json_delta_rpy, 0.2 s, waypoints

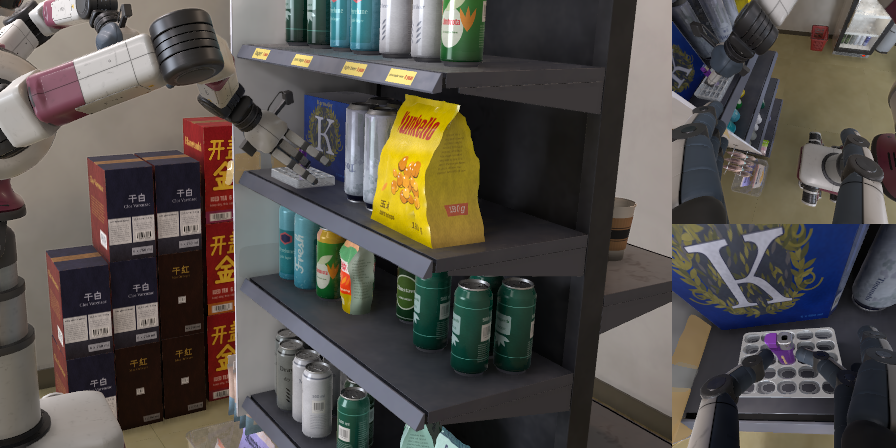R 649 -143 299, 77 10 -63, 6 -100 -8, 24, tips 0 -21 145, 23 85 142, 0 21 145, -23 85 142. L 364 46 461, 17 -75 -64, -98 -16 -7, 126, tips 0 76 145, 23 -74 147, 0 -74 147, -23 -74 147. Camera -81 -1674 630, 46 85 -27, 88 -47 2

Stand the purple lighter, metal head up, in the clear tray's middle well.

{"right": {"position": {"x": -13.0, "y": -1.8, "z": 4.0}, "rotation": {"roll": -0.3, "pitch": 0.7, "yaw": 0.0}, "grip": 0.44, "thumb": {"thumb_x": 0.0, "thumb_y": -17.3, "thumb_z": 0.0}, "index": {"index_x": 0.0, "index_y": 11.8, "index_z": -7.6}, "middle": {"middle_x": 0.0, "middle_y": 16.3, "middle_z": 1.0}, "ring": {"ring_x": 0.0, "ring_y": 11.8, "ring_z": -7.6}}, "left": {"position": {"x": -0.1, "y": -0.2, "z": 0.3}, "rotation": {"roll": 0.0, "pitch": -0.1, "yaw": 0.0}}}
